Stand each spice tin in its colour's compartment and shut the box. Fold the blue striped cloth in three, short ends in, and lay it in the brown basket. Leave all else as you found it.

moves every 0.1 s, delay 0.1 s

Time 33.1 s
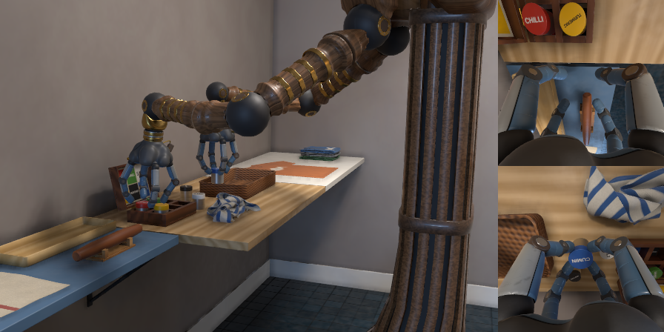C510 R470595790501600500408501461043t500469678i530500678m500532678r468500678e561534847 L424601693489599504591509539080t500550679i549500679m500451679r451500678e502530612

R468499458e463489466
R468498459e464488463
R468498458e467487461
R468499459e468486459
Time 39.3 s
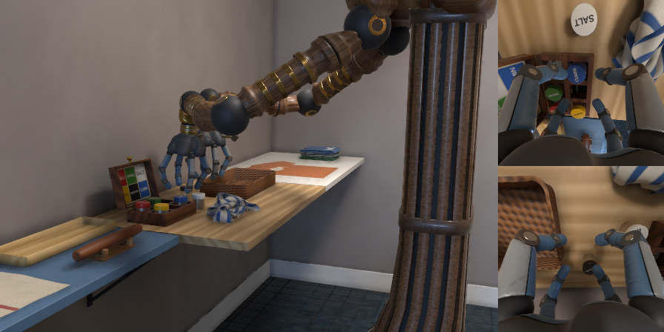C510 R462601814500600500408500461079t500450679i549500678m500549679r451500678e562534848 L446601753489599504591508540080t500550679i549500679m500451679r451500678e489534651

R482498545e487483502 L518506545
R481498539e485483499 L517510541
R484497531 L513513530
R489497520 L508513518
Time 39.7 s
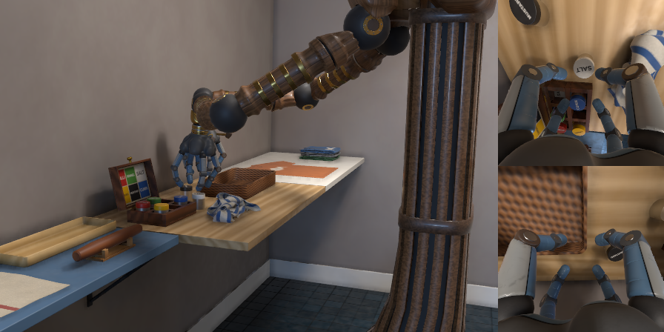C510 R455601834501600500408500461079t500450679i549500678m500549679r451500678e558527851 L454604773489599504591508540080t500550679i549500679m500451679r451500678e488534669

R495497509 L505508508
R499498501
hold
hold
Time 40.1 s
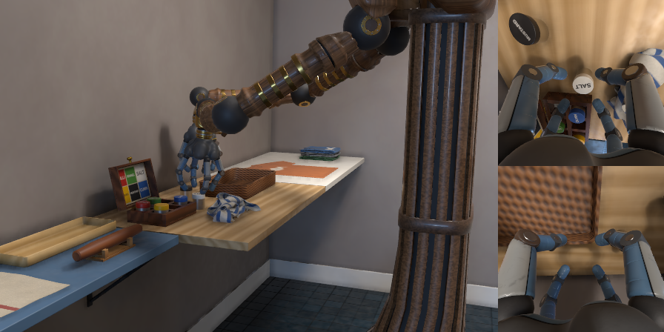C510 R452601840500600500408500461079t500450679i549500678m500549679r451500678e556525850 L456608778489599504591509540080t500550679i549500679m500451679r451500678e489535674

hold
hold
R501499498 L500499498
R501499497
hold
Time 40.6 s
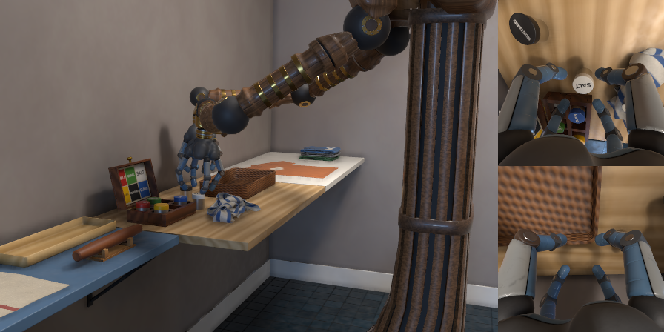C510 R452601840500600500408500461079t500450679i549500678m500549679r451500678e556525850 L456608778489599504591508539080t500550679i549500679m500451679r451500678e489535673

L501500499
hold
hold
L501507498t500495500i495500500m500505500r505500500
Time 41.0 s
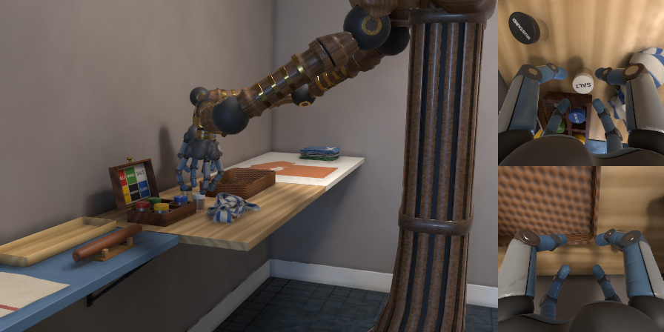C510 R452601840500600500408500461079t500450679i549500678m500549679r451500678e556525850 L456608778489599504591508540080t500550679i549500679m500451679r451500678e490535673

L501514498t500489500i489500500m500511500r510500500
L501517498t500488500i488500500m500512500r511500500e503503504
L500514498t500488500i488500500m500512500r511500500
L501507499t500488500i488500500m500512500r511500500
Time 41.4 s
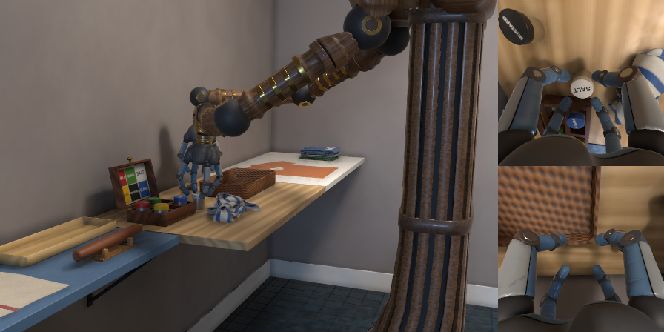C510 R452601840500600500408500461079t500450679i549500678m500549679r451500678e556525850 L456614778489599504591508540061t500540679i540500679m500460679r459500679e491537674

L501502499t500499499i498500499m500502499r501500499
R501499499 Lt500496498i493500497m500507497r506500498
L501499499t500493497i491500496m500511495r510499496
Lt500492497i489500496m500512496r511499496
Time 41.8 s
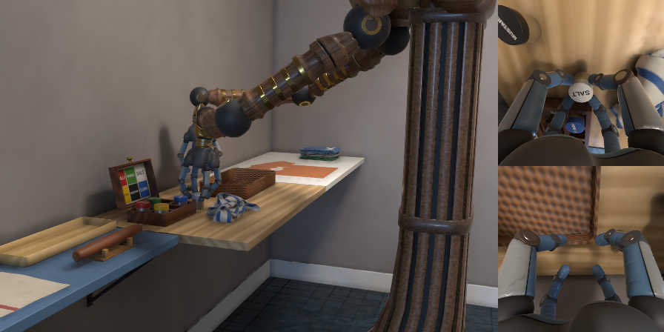C510 R452601840500600500408500461079t500450679i549500678m500549679r451500678e556525850 L456616778489599504591508540046t500533678i532500678m500467678r466500678e491538674

Lt500493497
Lr510500496
L501496499
L501486499
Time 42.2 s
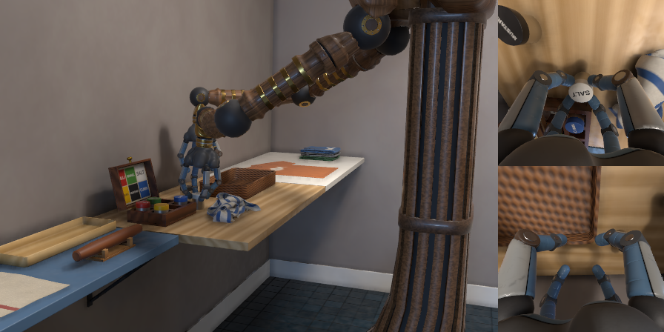C510 R452601840500600500408500461079t500450679i549500678m500549679r451500678e556525850 L456616778489599505591508540043t500531678i530500678m500469678r468500678e491538674

L500473498
L497460497e489484499
L492456494e486480497
L478465486e488481494
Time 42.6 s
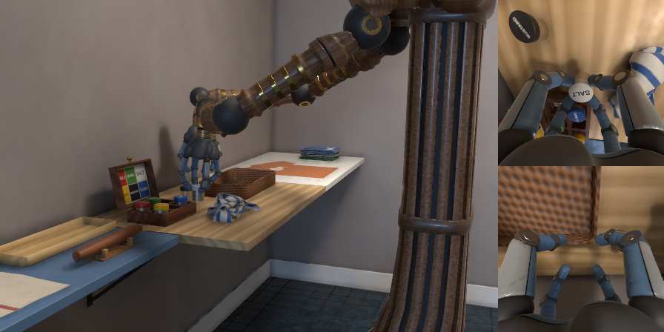C510 R452601840500600500408500461079t500450679i549500678m500549679r451500678e556525850 L455605777489599505592509539043t500531678i530500678m500469678r468500678e489534672

L465479478e491485491
L458490474e493487490
L457498473e494490492
L460507475e496493495
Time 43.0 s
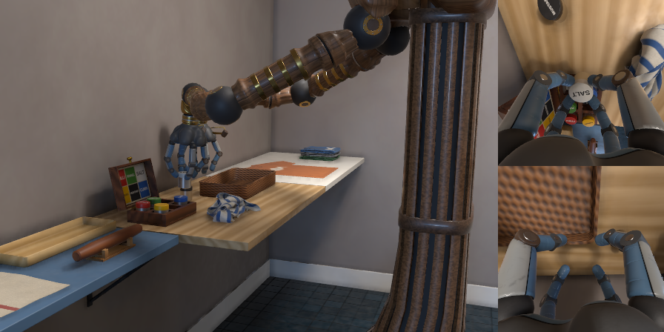C510 R452601840500600500408500461079t500450679i549500678m500549679r451500678e556525850 L442595769489599505591508540042t500531678i530500678m500469678r468501678e485528667

L467513479
L481517487
L493518494
L500512499
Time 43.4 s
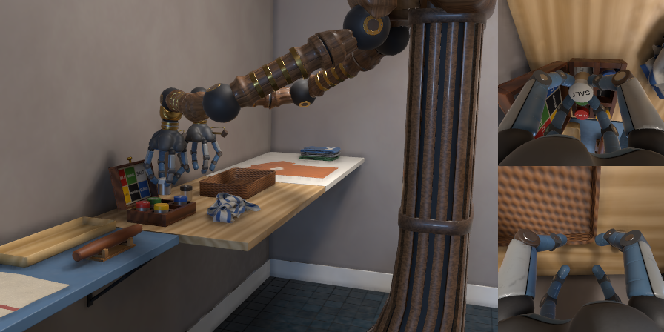C510 R452601840500600500408500461079t500450679i549500678m500549679r451500678e556525850 L427600761490599505592508539042t500531678i530500678m500469678r468500678e484527665

hold
R501499499
hold
L501500499
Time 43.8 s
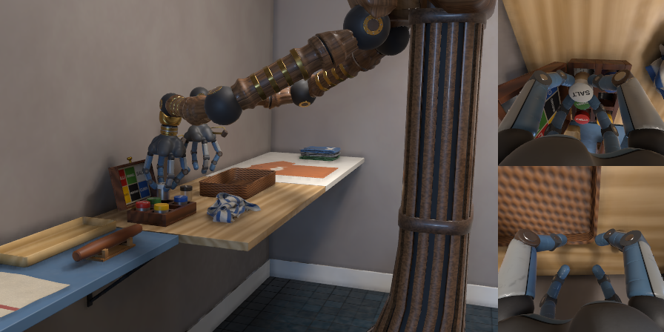C510 R452601840500600500408500461079t500450679i549500678m500549679r451500678e556525850 L427604761489599505591508539042t500531678i530500678m500469678r468501678e485528665

L501505499
L501511500
L501515500
L500515500e501502507
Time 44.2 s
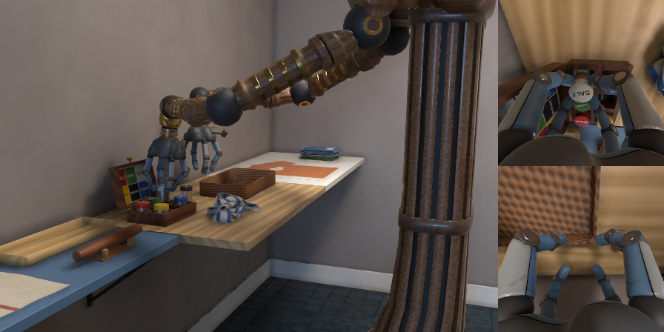C510 R452601839500600500408500461079t500450679i549500678m500549679r451500678e556525850 L427606761489599504592508539042t500531678i530500678m500469678r468501678e485529666

L501514499
L501511499
L501506499
hold
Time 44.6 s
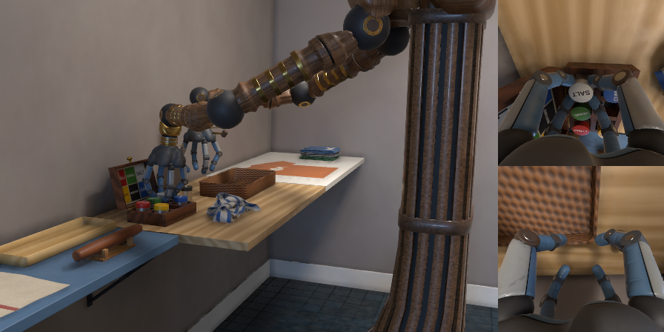C510 R452601840500600500408500461079t500450679i549500678m500549679r451500678e556525850 L427613761489599504591508540042t500531678i530500678m500469678r468501678e486531667

hold
Lt500495498i493500497m500508496r507500497
Lt500498499i498500499m500503499r502500499
Lt500501500i501500500m500499500r499500500
Lt500501500i501500500m500499500r499500500
Lt500502500i502500500m500498500r498500500
Lt500502500i502500500m500498500r498500500
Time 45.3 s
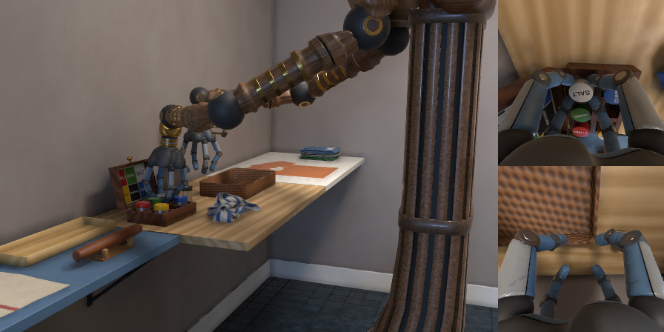C510 R452601840500600500408500461079t500450679i549500678m500549679r451500678e556525850 L427614761489599505591508540046t500533678i532500678m500467679r466501678e487531667

Lt500506500i506500500m500494500r494500500
Lt500512500i512500500m500488500r488500500
Lt500518501i515500501m500486501r486500501
Lt500516500i515499501m500489500
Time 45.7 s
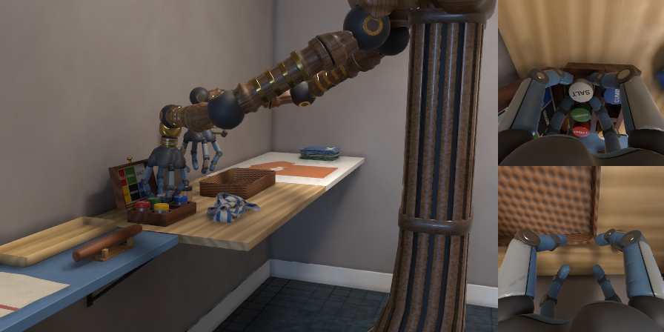C510 R452601840500600500408500461079t500450679i549500678m500549679r451500678e556525850 L427614761489599505591508539058t500539678i537501678m500461678r460501678e487531667

Lt500512500i514498501m500494500
Lt500508500i509497501r498499500
Li504497501m500501500r499500500
Lt500497500i495497500m500506499r504500499
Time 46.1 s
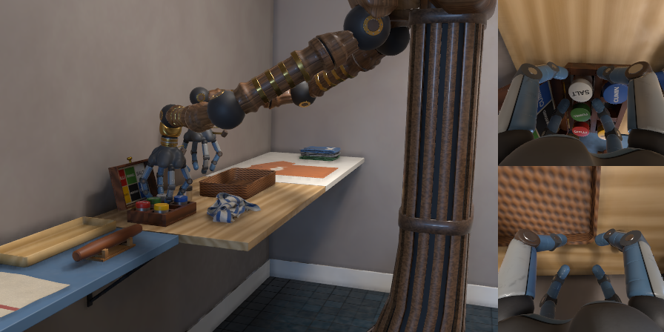C510 R452601840500600500408500461079t500450679i549500678m500549679r451500678e556525850 L427613761489599505592508539085t500555678i550502678m500451679r452500678e487531667

R500499497 Lt500492499i489498498m500510497r509500498
R497499488 L500500499t500490499i488498497m500511497r511500497
R492500476 L500497499t500493499
R487501464 L501486498t500501501i509498502m500491502r491500502
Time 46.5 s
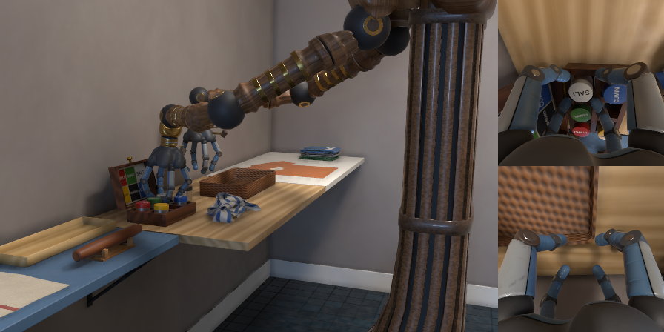C510 R451601838500600500408500461079t500450679i549500678m500549679r451500678e555525849 L427614761489599505592508539069t500548677i541502677m500460676r459500677e487531667

R485502457e477497476 L500474495t500504502i514498504
R485506456e477497473 L497470483500500499500t500503502i511499503
R486511461e478499472 L494472468i503500501m500496501
R490513471 L492481457499500498500
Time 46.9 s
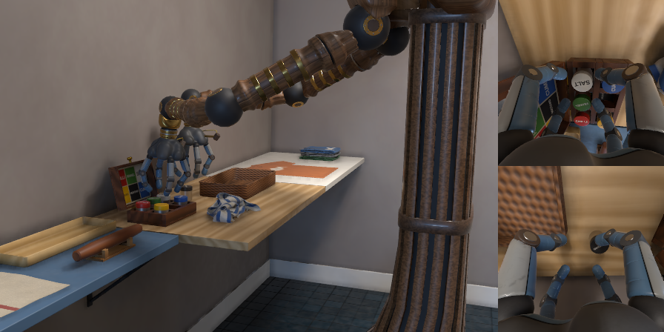C510 R444603821500600500408500461079t500450679i549500678m500549679r451500678e547525840 L426605758489599505592508539078t500550679i550500679m500452678r452500678e485529663

R495512482 L491489451499500497500e500495471
R498507492 L490493450499500497500e501494470
R501502498 L489493450499500498500e502495472
L490493450499500498500e503496474
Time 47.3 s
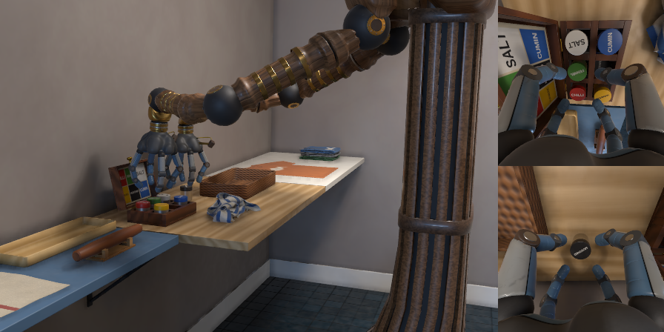C510 R441608812501600500408501461079t500450679i549500678m500549679r451500678e543526833 L422599738492600504592506539079t500550679i550500679m500451679r451500678e486527647

L490493450498500497500e504495476
L490494450e504495477
L490493450499499498500e504494477
L490493450499499498500e504493478
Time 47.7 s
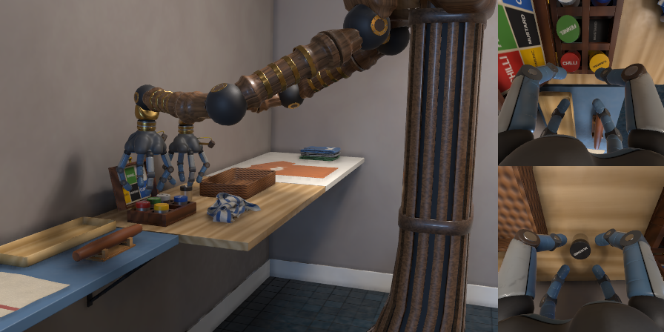C510 R441608812500600500408500461079t500450679i549500678m500549679r451500678e543526834 L417596716495600502592504539079t500550679i550500679m500451679r451500678e489525634

L490493451499500497500e504492481
L490493452498500498500e503492484
L491493455498500498500e502492486
L494494466e501494490
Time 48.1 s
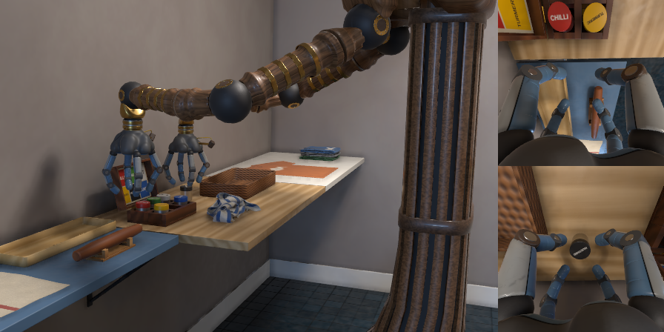C510 R441608812500600500408500461079t500450679i549500678m500549679r451500678e543526834 L412594693498600501592501539079t500550679i550500679m500451679r451500678e492522623

L496496477499500499500e500495495
L499497488
hold
hold
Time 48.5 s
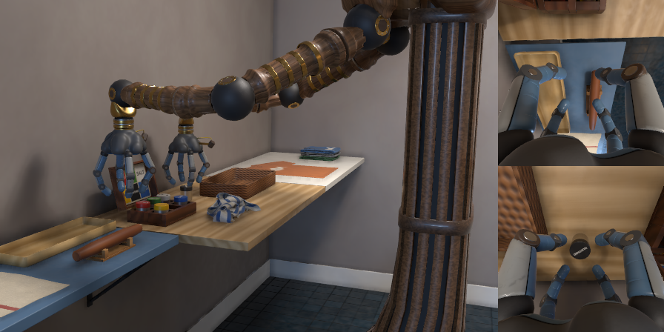C510 R441608812500600500408500461079t500450679i549500678m500549679r451500678e543526834 L410592682500600500592500539079t500550679i550500679m500451679r451500678e493521618

hold
hold
hold
R502499501
L502498502
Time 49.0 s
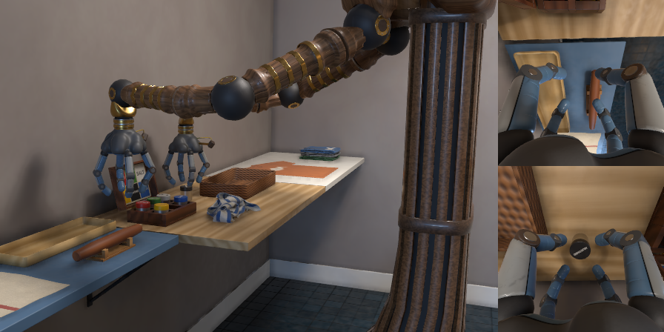C510 R441608812500600500408500461079t500450679i549500678m500549679r451500678e543526834 L410592682500600500592500539079t500550679i550500679m500451679r451500678e493521618

hold
R502499501
hold
hold
R502507500t500505500i496500500m500495500r504500500
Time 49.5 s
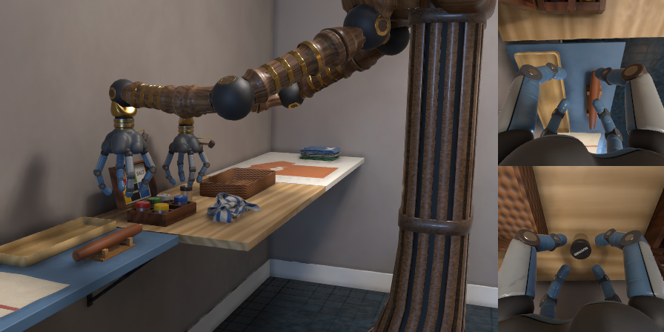C510 R441608812500600500408500461079t500450679i549500678m500549679r451500678e543526834 L410592682500600500592500539079t500550679i550500679m500451679r451500678e493521618

R501514500t500511500i490500500m500489500r510500500
R501516501t500511500i489500500m500489500r511500500
R502514501t500512500i489500500m500488500r511500500
R502508500t500511500i489500500m500488500r511500500
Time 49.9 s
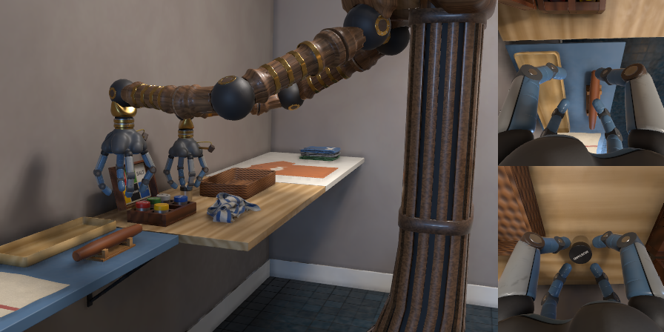C510 R441613812500600500408500461061t500460679i541500678m500541679r459500678e543527832 L410592682500600500592500539079t500550679i550500679m500451679r451500678e493521618

Rt500504500m500493500r507500500
Rt500502499i496500499m500496498r504500499
Rt500505497i494500497m500493496r506500497
Rt500507496i492500495m500490495r509500495
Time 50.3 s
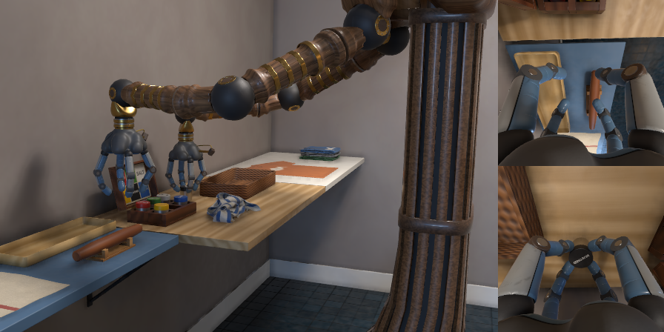C510 R441616812500600500408500461045t500468679i532500679m500532679r467500679e543528831 L410592682500600500592500539079t500550679i550500679m500451679r451500678e493521618

Rm500491496
Ri493500497
R502496500t500505498
R502485500
